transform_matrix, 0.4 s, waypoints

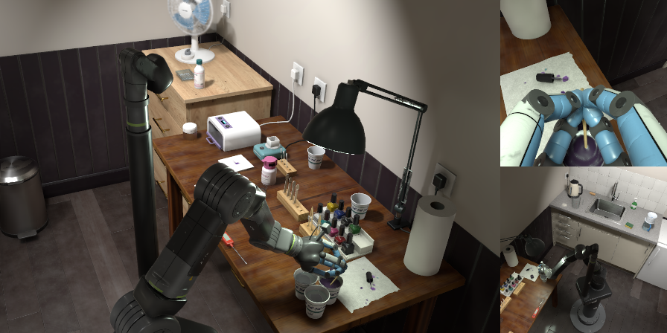R 360 492 125, 82 33 -47, -5 -78 -63, 0, tips 0 -7 146, 6 -1 146, 0 7 146, -7 0 147. Camera 457 -700 1171, -26 81 -53, 94 33 4
matrix: 0.574 -0.047 0.818 0.360 -0.534 -0.779 0.329 0.492 0.621 -0.626 -0.472 0.125; gripper: 0.000; thumb: 0.000 -0.007 0.146; index: 0.006 -0.001 0.146; middle: 0.000 0.007 0.146; ring: -0.007 0.000 0.147

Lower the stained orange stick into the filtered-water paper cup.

matrix: 0.572 -0.046 0.819 0.358 -0.532 -0.781 0.328 0.490 0.624 -0.623 -0.471 0.104; thumb: 0.000 0.014 0.132; index: -0.023 0.000 0.124; middle: 0.000 -0.023 0.124; ring: 0.023 0.000 0.124
